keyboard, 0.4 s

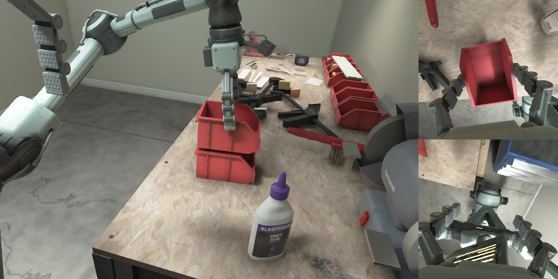R -180 125 241, 0 100 0, -25 0 -97, 116. L 67 266 574, 17 99 -3, -15 0 -99, 103. Camera 1317, 3 50 87, 100 -6 0

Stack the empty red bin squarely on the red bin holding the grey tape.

L> a1 f10 x6
